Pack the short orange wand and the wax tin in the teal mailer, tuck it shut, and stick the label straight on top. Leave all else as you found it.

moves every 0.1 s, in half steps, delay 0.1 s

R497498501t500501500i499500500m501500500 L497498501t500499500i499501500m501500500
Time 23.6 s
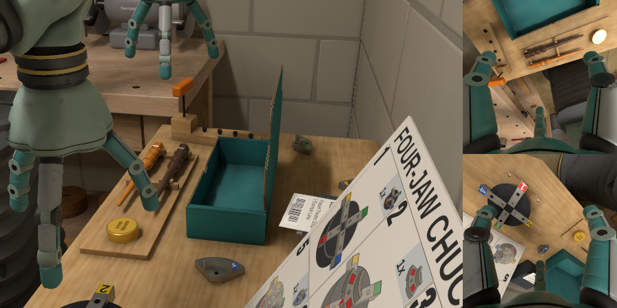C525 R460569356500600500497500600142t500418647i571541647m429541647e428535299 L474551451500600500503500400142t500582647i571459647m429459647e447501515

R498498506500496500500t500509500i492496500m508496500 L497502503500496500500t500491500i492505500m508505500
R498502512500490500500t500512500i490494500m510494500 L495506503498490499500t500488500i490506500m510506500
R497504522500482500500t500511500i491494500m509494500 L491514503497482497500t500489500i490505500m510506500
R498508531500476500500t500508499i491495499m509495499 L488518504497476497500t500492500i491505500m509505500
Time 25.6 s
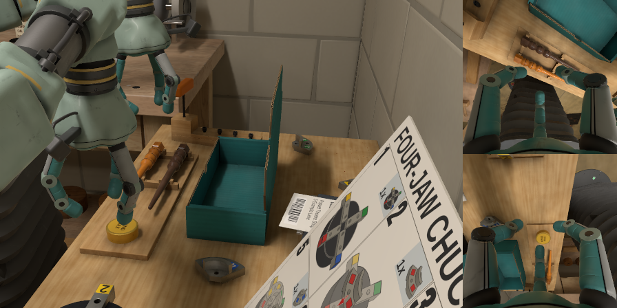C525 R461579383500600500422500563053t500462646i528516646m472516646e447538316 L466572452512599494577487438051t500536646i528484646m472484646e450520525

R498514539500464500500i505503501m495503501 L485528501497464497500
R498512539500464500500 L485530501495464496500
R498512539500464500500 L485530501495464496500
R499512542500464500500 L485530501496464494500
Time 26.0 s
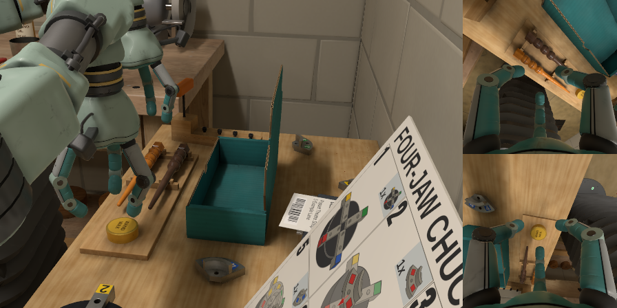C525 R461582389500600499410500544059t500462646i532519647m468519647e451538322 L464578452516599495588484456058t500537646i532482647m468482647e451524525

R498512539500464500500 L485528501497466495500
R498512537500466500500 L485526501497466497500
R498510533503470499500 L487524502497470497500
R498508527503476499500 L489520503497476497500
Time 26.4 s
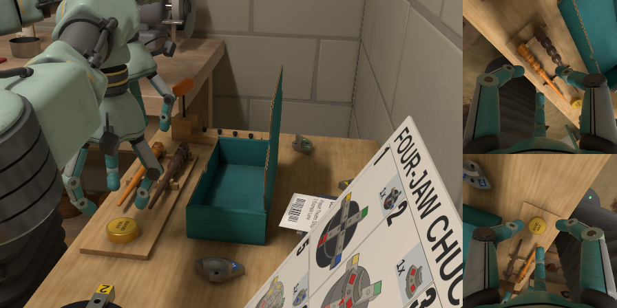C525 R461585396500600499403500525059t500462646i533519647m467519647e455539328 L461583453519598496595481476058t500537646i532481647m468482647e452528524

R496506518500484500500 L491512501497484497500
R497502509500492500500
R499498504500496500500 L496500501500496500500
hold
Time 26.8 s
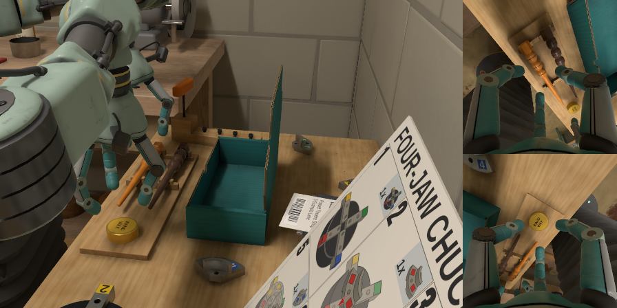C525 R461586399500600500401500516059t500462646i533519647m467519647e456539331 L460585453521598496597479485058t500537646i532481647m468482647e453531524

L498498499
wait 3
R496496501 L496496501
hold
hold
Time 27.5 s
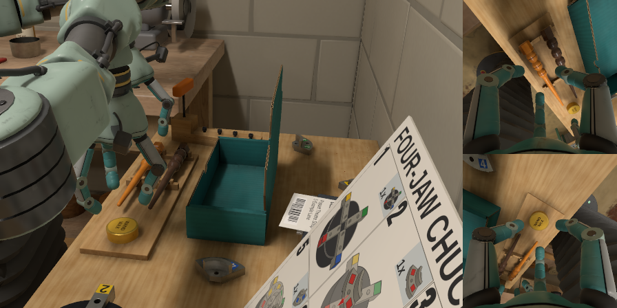C525 R461586399500600500401500515059t500462646i533519647m467519647e456539331 L460585453521598497597479485058t500537646i532481647m468482647e453531524

hold
R498500499 L498500499i499500500m501500500
R498518499 L498514499499500502500t500497499i496502499m504502499
R499538502 L501532498501500504500t500494499i492505498m508505498
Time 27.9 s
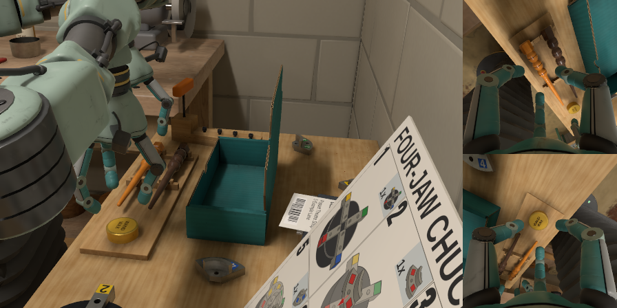C525 R461586399500600500401500515059t500462646i533519647m467519647e456539331 L460585453521598497597479485058t500537646i532481647m468482647e453531524

R499556502t500503500i495497499m505497499 L501552496500500506500t500499500i499501500m502501500
R501564503t500501500i499499500m501499500 L502560494501500509500t500496500i495503499m505503499
R499560502t500503500i496497499m504497499 L501556496t500501501i502499501m497498501
R498546499t500499500i501501500m499501500 L499542497
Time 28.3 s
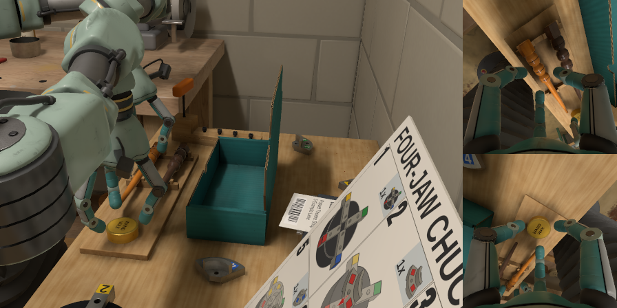C525 R461596399500600500401500515055t500464646i530517646m470517646e456544331 L461594452516599497598484485047t500533646i527485646m474485646e454536524

R498526499 L498524499m497498501
hold
L498502499
Rt500503501i497498501m503498501 Lt500496500i497502500m503502500
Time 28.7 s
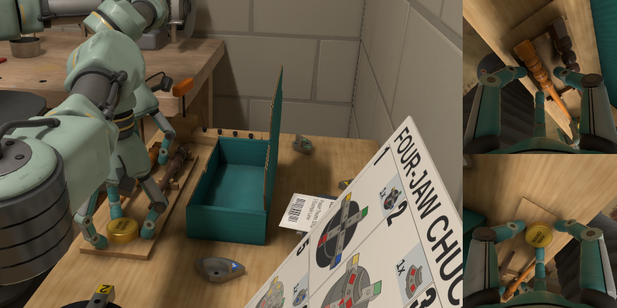C525 R461600399500600500401500515056t500463646i531518646m470518646e456549330 L461598452516599498598484485051t500534647i529484646m471483647e454540523

Rt500511501i491494501m509494501 Lt500488500i490506500m510506500
Rt500512500i490494500 Lt500488500m510506500
Rt500504499i497499499m502499499 Lt500492500i493504500
Rt500504498i492496497m507496497 Lt500496498i495503498m505503498
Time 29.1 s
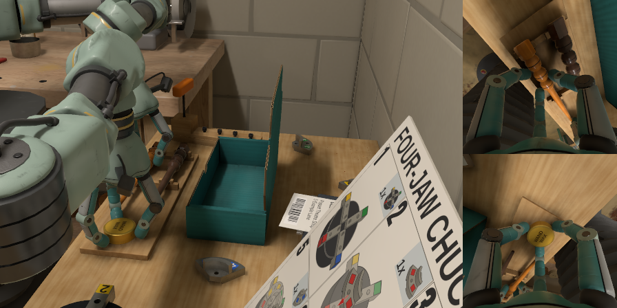C525 R461600399500600500401500515043t500472647i526515647m474515647e456548330 L461599452516599498598484485032t500523647i521488647m479488647e454541523

Rt500507497i489494496m511493495 Lt500493497i492504496m508505496
Rt500509497i487492495m513492495 Lt500491496i489506495m511506495
Lt500493498i493505497m507504497
R497496501 L497494501t500492497m505505498
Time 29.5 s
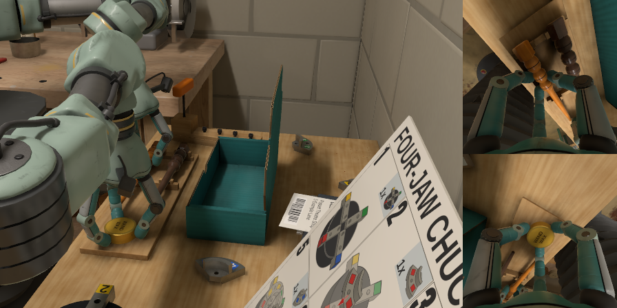C525 R461600399500600500401500515041t500473646i525514646m475514646e456549330 L461599452516599498598484485020t500521646i513490644m486490644e454541523

R497486501 L497482501i497504498m503504498
R497472501i488494496 L500464500t500491497i496505498m504505498
R497454501499500497500 L506442500495500496500
R497442501499500496500 L518426497492500491500
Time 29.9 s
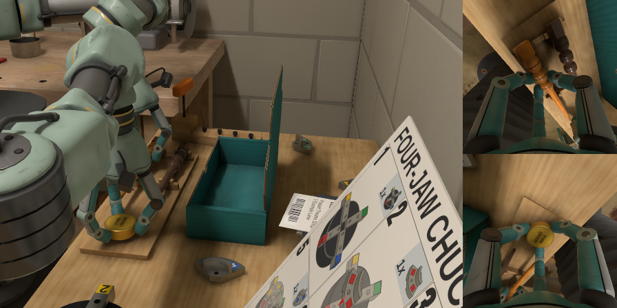C525 R461598400500600500401500515040t500473646i525514646m475514646e456547330 L461595452516599497598484485019t500521646i512490643m488490644e454539523

R498434499498500493500 L540420494490500486500t500491496
R502434501500500494500 L563424487490498484500t500490496i496505498
R510444501500500494500 L591444479492496485500m504506497
R520458502499500496500 L607466474496496488500
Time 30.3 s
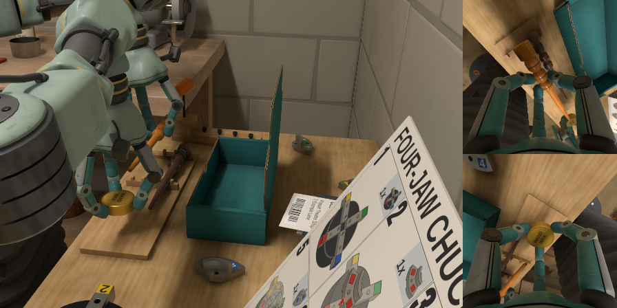C525 R461587400504600499401504515040t500473646i525514646m475514646e456540331 L469583450523597492596476487018t500521646i511491644m488490644e453532525

R526474504 L616484473497494489500
R530484504 L618494474499494489500
R532492504 L616502475499492489500
R532494504 L608510479501490490500
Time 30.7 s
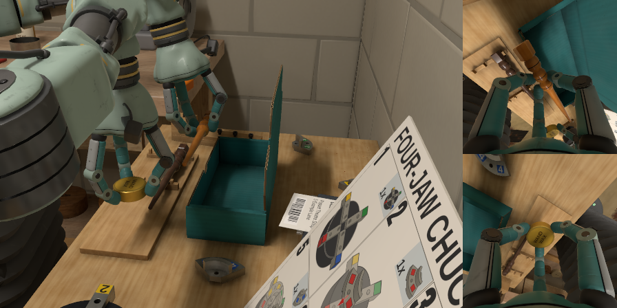C525 R466583400505600499401505515040t500473646i525514646m475514646e457536332 L489580446529595492595470490018t500521646i511491644m489490644e455530520

R530494504 L590512483501490492500
R528494505 L566510490503492492500
R518496504 L536506493
R508498503 Li497506497m503506498
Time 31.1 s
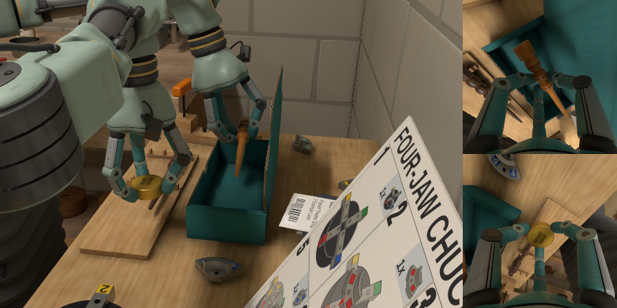C525 R472583401505600499401505515040t500473646i525514646m475514646e457535333 L504582443533594494594467495018t500521646i511491644m489490644e458531512

L502498501
hold
hold
hold
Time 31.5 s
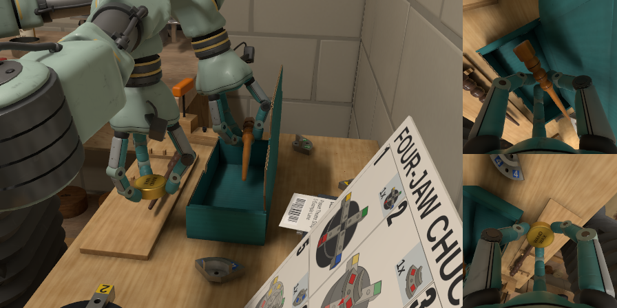C525 R472583401505600499401505515040t500473646i525514646m475514646e457534333 L506582443534594495594466495018t500521646i511491643m489490644e458531511

L499514497502494501500
L502530494504486499500
L503554491504482499500
R498496499 L505568491504484499500
L503570492
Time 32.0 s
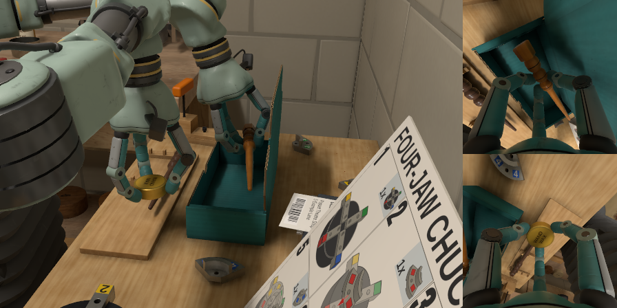C525 R472583401505600499401505515040t500473646i525514646m475514646e457534333 L506587442534594498594466500018t500521646i511491643m489490644e459533508

L502562494
L501548496
Ri489493496m511492496e501502503 L499538497t500493497i498505498m502505498e502538494
L498522499t500497499i499502499m501502499
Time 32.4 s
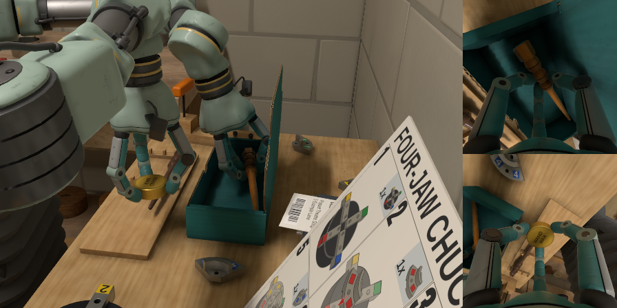C525 R472583401505600499401505515040t500473646i525514646m475514646e457534333 L507598441534594501594466504018t500521646i511491643m489490644e460540506

Lt500501500i501500500m499500500
Lt500502500i502499500m498499500
Lt500503499i503498500m497498500
R497498501 Lt500504499i504498500m496498500
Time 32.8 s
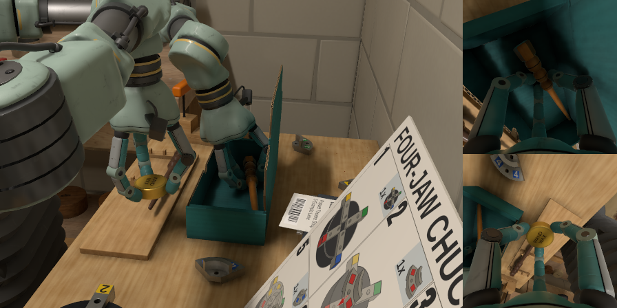C525 R472583401505600499401505515040t500472646i525514646m475513646e457534333 L507602441534594501594466504020t500523647i512490643m488490644e460543506

Lt500504500i508497502m492497502
Li508498502m492498502
Li507498502m493498502
Li506499502m494499502
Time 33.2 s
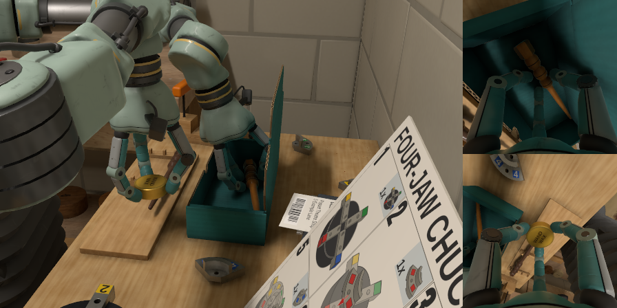C525 R472583401505600499401505515040t500472646i525514646m475513646e457534333 L507601441534594501594466504032t500527646i518488645m482488645e460543506

L497496501i505498502m495498502
Li505498502m495498502
L497492501i505498502m495498502
L497478503
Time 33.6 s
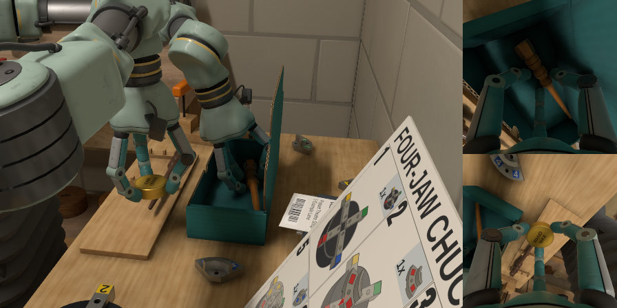C525 R472583401505600499401505515040t500472646i525514646m475513646e457535333 L507601441534594501594466504037t500527647i522487646m477487646e460543506

R501498503 L496458505t500503500i506497501m494497501
R513498511 L495424509i502498500m498499500
R529498522 L491398514t500502500i500499499m500500499
R552498540 L489382526
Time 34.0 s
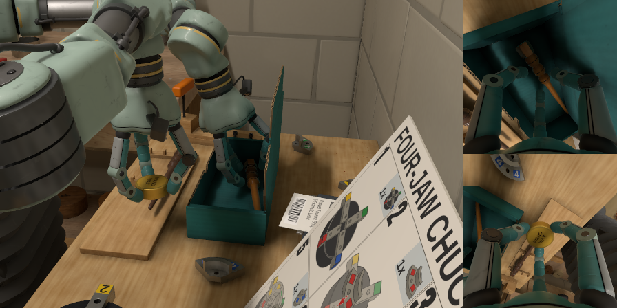C525 R473583401505600499401505515040t500472646i525514646m475513646e458534334 L507595442534594501594466504046t500529647i528485647m472485648e460539507

R573498554 L491378539496496501500
R589498563 L500388563491490503500m501500500
R592502566 L510402583487484506500
R584514559i490493496m512494495 L526424593485480508500
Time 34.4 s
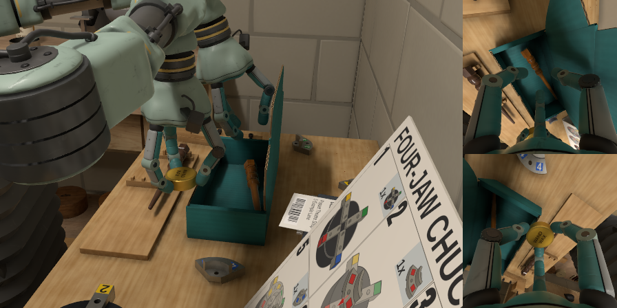C525 R485583409504600499401505515040t500472646i525514646m475513646e462533343 L506576447534594499594466506045t500530647i526485646m473485647e457527512

R572530551 L542444590485480506500
R546552532e513542544 L560476566491486503500
R522568516e509558524 L567506539
R506570502t499509497i490494497 L552540515
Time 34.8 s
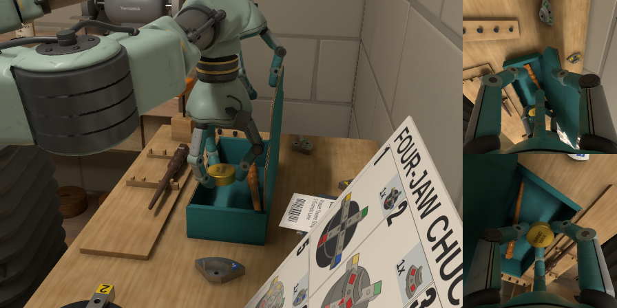C525 R498588418504600499401504515040t500472646i525513646m475513646e465535355 L512565462531595495594471519045t500530647i526485646m474485647e453523521

R501562498 L527562502
R498550499 L508566501
R497542501 L500556500
R496538501501500498500 L497534501
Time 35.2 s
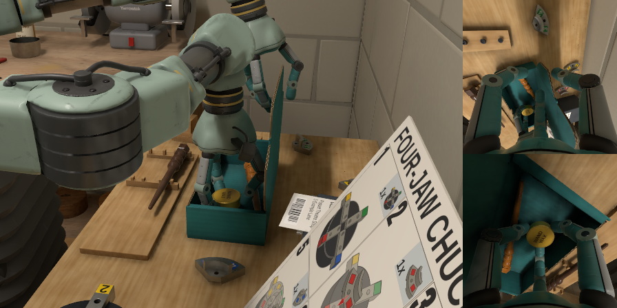C525 R499599419505600499401505515040t500472646i526513647m476514646e465544356 L519574464530595495594471520045t500530647i526485646m474485647e455528519

R496534499 L494516500
R497530497 L482506503
Ri487495497 L469506505
R501528498 L462510506498500499500
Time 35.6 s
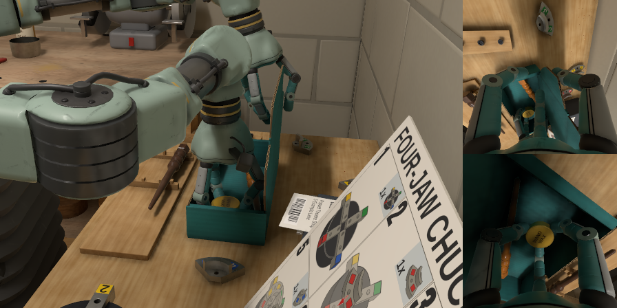C525 R498602419506600499401506515040t500472646i526512645m476512645e465546356 L518579465531595495593470520045t500530647i526485646m474485647e455531520

L458510505499500497500
L456512498498500493500
L454510491498500487500t500497499
L459508478497500484500
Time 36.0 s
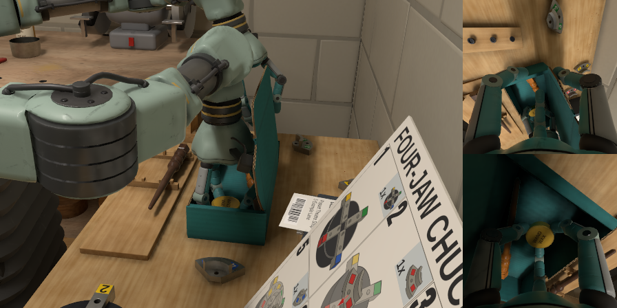C525 R498602419505600499401505515040t500472646i526512644m476513644e465546356 L512580465533594495593468520047t500533647i526485646m474485647e452533526

L467502466496500480500t500495499e498522506
L480498453496500480500t500494499
L492492447497500478500t500493499
L504490442498500480500t500493498
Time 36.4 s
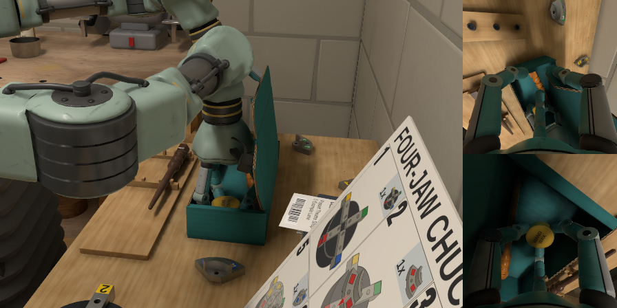C525 R498602419505600499401505515040t500472646i526512644m476513644e465546356 L506581461543590493589459521046t500533647i526485646m474485647e451536528

L512490443497502484500t500494498
L522494452
L526494464499502496500
L528496478t500501500
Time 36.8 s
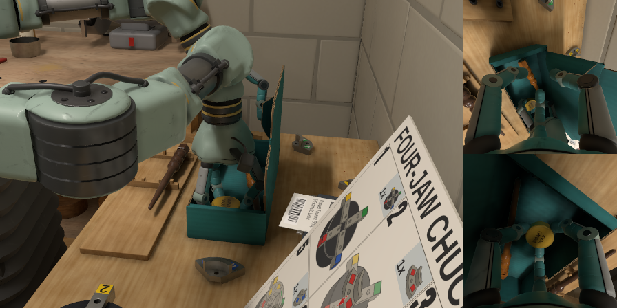C525 R499602419505600499401505515040t500472646i526512644m476513644e465546356 L508580452552585492584451522042t500526645i526485646m474485647e454537523

L526496485t500502501
L520498492t500503501
Lt500504502
Lt500505502
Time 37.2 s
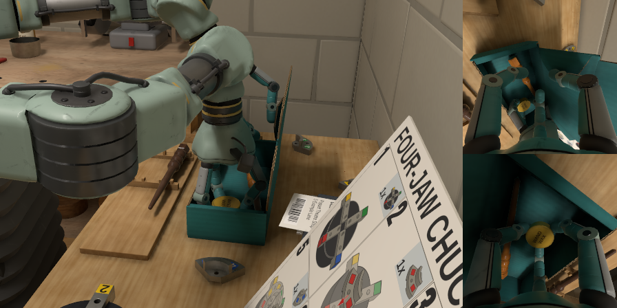C525 R499602419505600499401505515040t500472646i526512644m476513644e465546356 L512580449552585492584450522041t500525645i526485646m474485647e456537519

Lt500505502
Lt500505501
Lt500505501
Lt500505501
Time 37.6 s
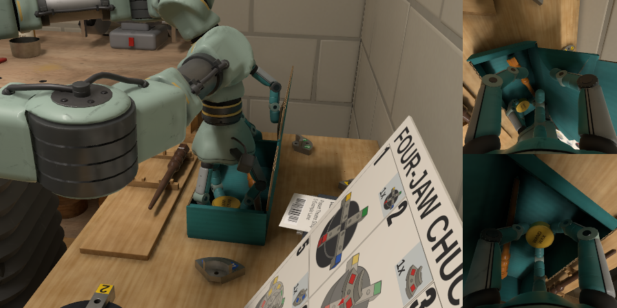C525 R499602419505600499401505515040t500472646i526512644m476513644e465546356 L512580449552585492584450521043t500528647i526485646m474485647e456537519

hold
hold
hold
Lt500504500
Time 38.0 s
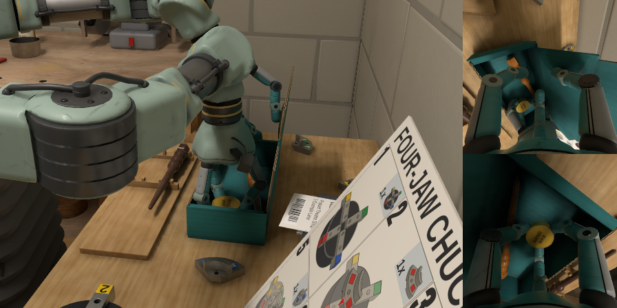C525 R499602419505600499401505515040t500472646i526512644m476513644e465546356 L512580449552585492584450521044t500530647i526485646m474485647e456537519

hold
hold
hold
Lt500502501
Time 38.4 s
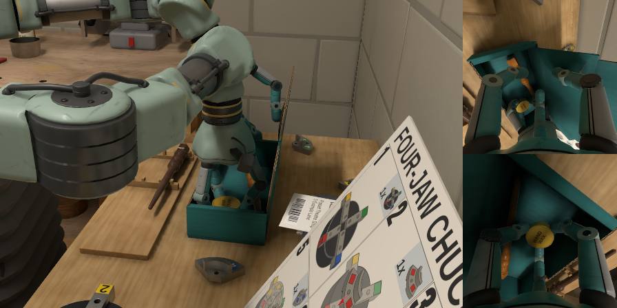C525 R499602419505600499401505515040t500472646i526512644m476513644e465546356 L512580449552585492584450521045t500531646i526485646m474485647e456537519

hold
hold
R499516497499502497500 L487498500502508507500t500500501i498501500m503501500
R501506498t500507497i490496498m509496498 L473498504505516516500t500496500i496502500m505503500
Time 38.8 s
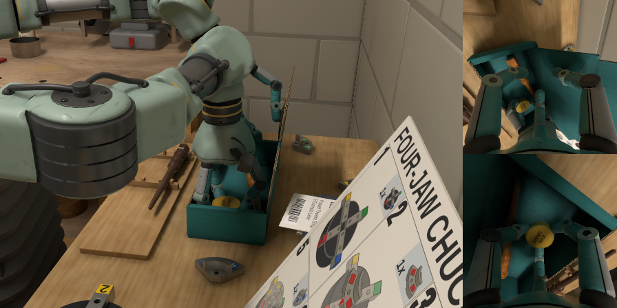C525 R499602419505600499401505515040t500472646i526512644m476513644e465546356 L512580449552585492584450521045t500531646i526485646m474485647e456537519

R501500498t500502499i497499499m503499499 L460498506509526524500t500495500
R499496497501502498500t500499500i501500500m499500500 L454500506511530529500t500494500i496502500m505503500
R497494497t500497501i502500500m498500500 L460510501511532531500t500495500i496503500m505503500
R497492497t500496500i503501500m497501500 L470524496513530532500t500495500i496503500m505503500
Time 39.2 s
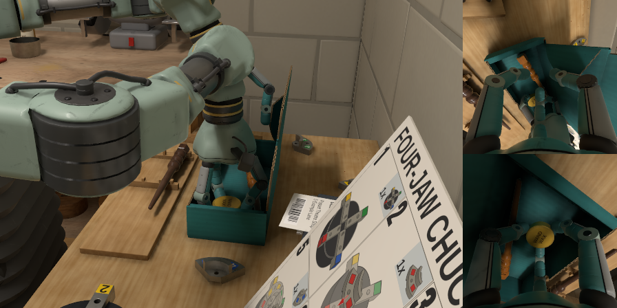C525 R499602419505600499401505516042t500471646i526513645m475514645e465546356 L507580450541591490591460509036t500526647i523487646m479488647e455535520

R496492499 L484544491513530532500t500495500i496503500m505503500
R498488499 L496560488511528529500t500495500i496502500m505503500
R498476499t500498500i500501501m499501501 L499576489508520521500t500495500i496502500m505503500
R498456499t500503500i498502502m501501502 L500584494t500495500i496502500m505503500
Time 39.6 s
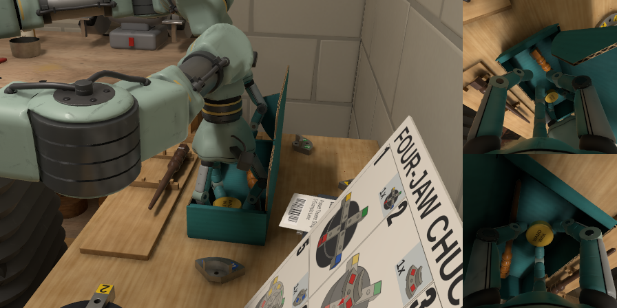C525 R499601419506600499402506517048t500467646i529514645m473515645e465545356 L503587449522597491597477490023t500520647i518490646m484491647e457535516

R496428499499500497500i498501502m502500502 L499576496t500495500i496502500m505503500
R492404497499500496500t500501500i500502501m500501501 L501564498t500495500i496502500m505503500
R491386489499504491500t500504499i494497498m505497498 L501550498t500495500i496503500m505503499
R490380478500510487500t500499500i499500500m501500500 L503542499t500495500i496503500m506503499
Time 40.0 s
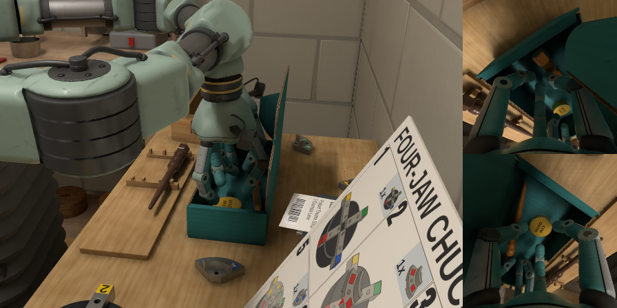C525 R499591419507600499402507517046t500470646i528516647m473515647e465538356 L504600448516598491597483485012t500514647i514492647m490494647e458542514

R494392462502520482500t500503500i495497499m504497499 L501530498t500495500i497502501m505502500
R498414449502528480500t500506499i493496498m507496498 Lt500495500
R503436440503534478500t500508498i491495497m509494497 L503528503t500494500i498499502
R509448435503536478500t500498501i503502501m497502501 Li497499501
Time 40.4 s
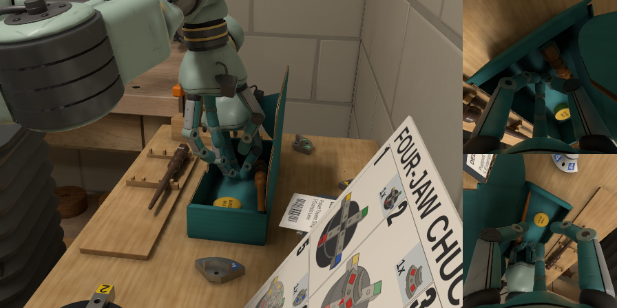C525 R497573413517599498405517526038t500472646i523513645m477513645e463526350 L503602447517598491597482485000t500509648i509497645m495498646e458544513

R522460434503534478500
R537472432502530482500 Lt500496498i497500501
R553494442502520488500 Li497500501
R562518453t500499500 Li496500501
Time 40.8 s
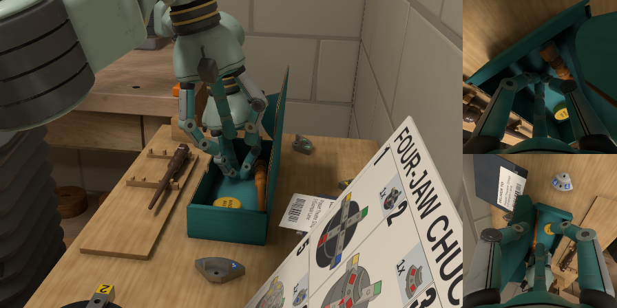C525 R501565402529596496415527545042t500471647i525515646m476514646e459523341 L503602447517598491597482485000t500508649i508497646m495497646e458544513

R549546472
R528564486e508554496 L503530503t500494497i497500499m503501499
R509566497e506552496 Lt500490495i493502496m508504496
R498558499e504546495 Lt500486493i489505493m512507493
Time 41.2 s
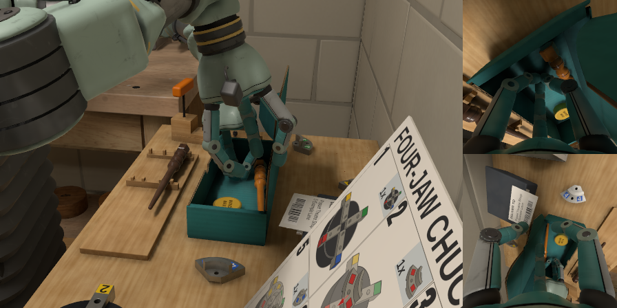C525 R509571396531595495418529549044t500470647i526515646m475515646e459528338 L503602448517598491597482485000t500508648i507497646m494497646e458544513

R482538503 Lt500486493i488505494m512507493
R465522505 Li488506494
R455512508499500497500
R453510510499500496500
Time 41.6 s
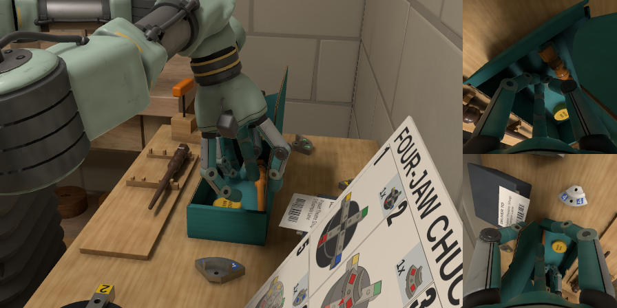C525 R507579396531595495418530548044t500470647i526515646m475515646e459533336 L504602447517598491597482485000t500506647i507497645m495496645e458544513

R456512517498500493500
R460512525497500489500
R467510536497500484500t500504499
R479504544496500480500t500505498e513492532
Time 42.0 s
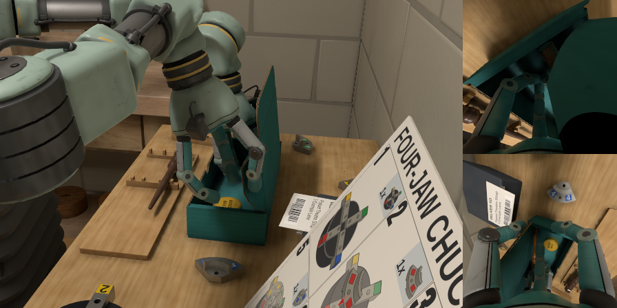C525 R500580398536593494419534548046t500466648i526515646m475515646e458534335 L504602447517598491597482485000t500506647i507497645m495496645e458544513

R494498549496500480500t500506498e515478543
R510494554497500478500t500507498e515464549
R520490553498500480500e515464551
R530490550497498484500t500506499e512464546
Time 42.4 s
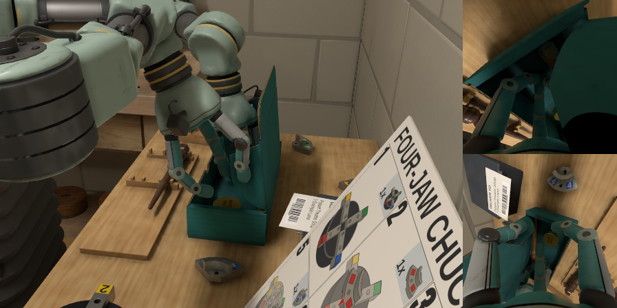C525 R498581405546588492424544548045t500468647i526515646m475515646e460532341 L504602447517598491597482485000t500506647i507497645m495496645e458544513

R534492537e508470539
R538494525e506480527
R535498514t500499500
R531498508
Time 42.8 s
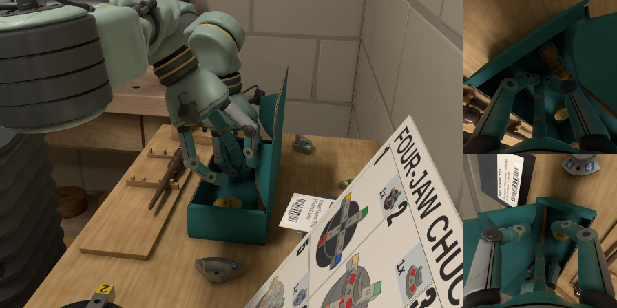C525 R503580411552585491427550547041t500475645i526515646m475515646e462526348 L504602447517598491597481485000t500506647i507497645m495496645e458544513

R520498502t500497501
Rt500496501
hold
Rt500495501
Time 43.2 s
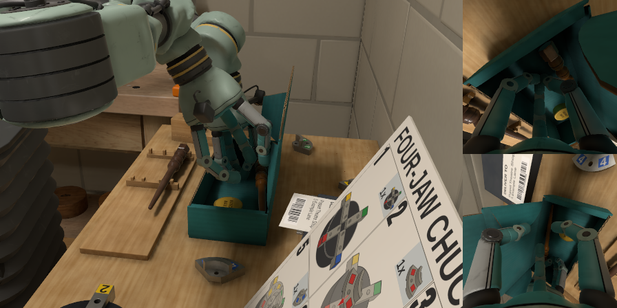C525 R507579412552585491427550547041t500474646i526515646m475515646e462526349 L504602447517598491597481485000t500506648i507497645m495496645e458544513

hold
Rt500495501
Rt500495501
Rt500495502
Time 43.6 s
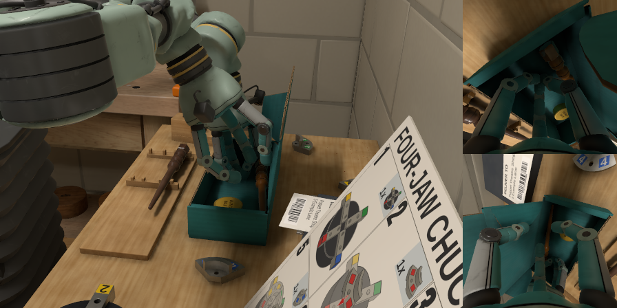C525 R507579412552585491427550547043t500471646i526515646m475515646e462526349 L504602447517598491597481485000t500506648i507497645m495496645e458544513

hold
hold
hold
Rt500498501
